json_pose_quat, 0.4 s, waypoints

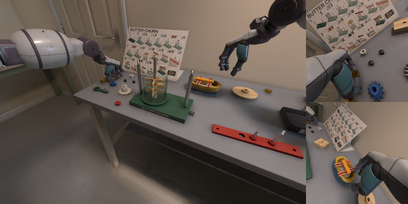R 893 -27 153, -1 0 -100, 80 60 -1, 38, tips 21 28 153, 34 87 154, 9 88 155. L 805 587 -1, 0 0 -100, -100 9 0, 11, tips 24 -35 133, 26 -78 135, 9 -56 78. Base. Camera 260 39 373, 71 36 -61, 45 -89 0
{"right": {"position": [0.893, -0.027, 0.153], "rotation": [0.002, -0.448, -0.894, 0.003], "gripper": 0.038, "thumb": [0.021, 0.028, 0.153], "index": [0.034, 0.087, 0.154], "middle": [0.009, 0.088, 0.155]}, "left": {"position": [0.805, 0.587, -0.001], "rotation": [0.001, -0.676, 0.737, 0.001], "gripper": 0.011, "thumb": [0.024, -0.035, 0.133], "index": [0.026, -0.078, 0.135], "middle": [0.009, -0.056, 0.078]}, "base": [0.000, 0.000, 0.000]}

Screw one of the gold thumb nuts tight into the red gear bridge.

{"right": {"position": [0.975, -0.144, 0.094], "rotation": [-0.001, -0.497, -0.868, 0.005]}, "left": {"position": [0.805, 0.587, -0.002], "rotation": [0.000, -0.676, 0.737, 0.002], "gripper": 0.000, "thumb": [0.024, -0.041, 0.131], "index": [0.027, -0.072, 0.132], "middle": [0.009, -0.056, 0.079]}}
